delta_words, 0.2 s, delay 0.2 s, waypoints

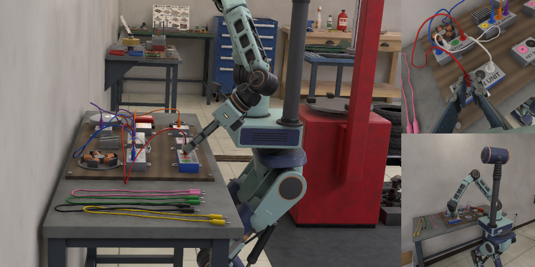R -2 467 1636, -67 73 16, 24 0 97, 11. Base. Camera 548, 1 25 97, 100 -5 0

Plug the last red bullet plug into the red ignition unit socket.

R down 13 tipaway 0 close 10 B500500500
